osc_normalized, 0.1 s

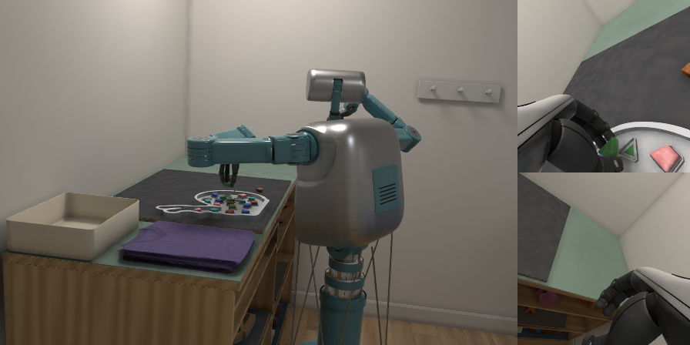R 370 -441 1080, 0 0 -100, 100 0 0, 38, tips 15 20 124, 24 73 125, 7 73 125. L 458 155 928, 0 0 -100, -97 23 0, 21, tips 16 -28 125, 24 -64 126, 7 -64 125. Base. Camera -932 1647 1406, 63 -75 -21, -76 -65 5

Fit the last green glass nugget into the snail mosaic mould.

[0.000, 0.000, 0.000, 0.000, 0.000, 0.000, 0.22, 0.000, 0.000, 0.000, 0.000, 0.000, 0.000, 0.000, 0.000, 0.000, 0.019, -0.028, -0.070, 0.001, -0.001, -0.013, 0.88, 0.000, 0.000, 0.000, 0.000, 0.000, 0.000, 0.000, 0.000, 0.000, 0.000, 0.000, 0.000]
